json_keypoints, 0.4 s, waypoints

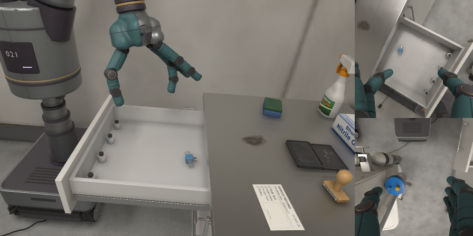R 725 24 382, 0 0 -100, 0 100 0, 202, tips 0 -119 232, 37 116 235, 0 116 235, -37 116 235. L 463 614 262, 18 20 -96, 47 -87 -10, 147, tips 0 94 232, 37 -164 206, 0 -81 235, -37 -164 206. Camera 1149 729 614, -84 -2 -55, -6 100 6
{"right": {"points": [725.3, 24.1, 501.6, 725.3, -87.0, 381.8, 725.3, 134.7, 381.3], "thumb": [0.0, -119.0, 232.1], "index": [36.8, 116.3, 234.7], "middle": [0.0, 116.3, 234.7], "ring": [-36.8, 116.3, 234.7]}, "left": {"points": [442.1, 589.8, 377.4, 503.1, 541.0, 253.8, 423.7, 687.2, 269.9], "thumb": [0.0, 94.0, 231.9], "index": [36.8, -164.5, 206.4], "middle": [0.0, -81.4, 234.7], "ring": [-36.8, -164.5, 206.4]}}

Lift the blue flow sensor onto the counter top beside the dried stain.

{"right": {"points": [725.7, 23.8, 501.3, 725.5, -87.2, 381.5, 725.5, 134.5, 381.2]}, "left": {"points": [441.2, 592.8, 318.3, 510.3, 579.1, 199.7, 422.7, 682.2, 214.9], "thumb": [0.0, 79.2, 232.0], "index": [36.9, -164.6, 206.7], "middle": [0.0, -62.5, 234.7], "ring": [-36.9, -164.6, 206.7]}}
